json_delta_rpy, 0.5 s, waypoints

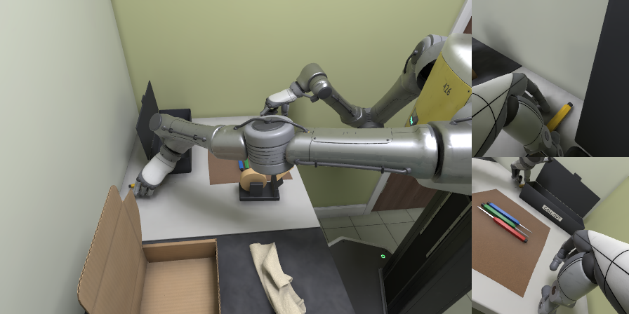R 525 -264 853, 13 4 -99, 93 33 14, 16, tips 16 28 123, 18 74 124, 7 47 80, -11 43 71. L 865 150 805, 45 -11 -89, -14 -99 5, 22, tips 15 -23 122, 17 -77 123, 7 -47 80, -11 -44 71. Base. Camera 420 674 1464, 20 -74 -65, -96 -27 1

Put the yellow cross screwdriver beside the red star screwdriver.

{"right": {"position": {"x": -0.1, "y": 0.3, "z": 0.0}, "grip": 0.16, "thumb": {"thumb_x": 0.4, "thumb_y": -0.2, "thumb_z": 0.1}, "middle": {"middle_x": 0.1, "middle_y": 0.7, "middle_z": -0.6}, "ring": {"ring_x": 0.0, "ring_y": 0.6, "ring_z": -0.2}}, "left": {"position": {"x": -0.8, "y": -0.9, "z": -2.8}, "rotation": {"roll": 0.2, "pitch": 0.3, "yaw": -0.2}, "grip": 0.15, "thumb": {"thumb_x": 1.0, "thumb_y": -5.0, "thumb_z": 0.0}, "index": {"index_x": 0.3, "index_y": 4.2, "index_z": -0.2}, "middle": {"middle_x": 0.3, "middle_y": -0.1, "middle_z": 0.1}, "ring": {"ring_x": 0.3, "ring_y": 0.0, "ring_z": 0.3}}, "base": {"forward": -0.1, "left": 0.1, "turn_left": 0.0}}
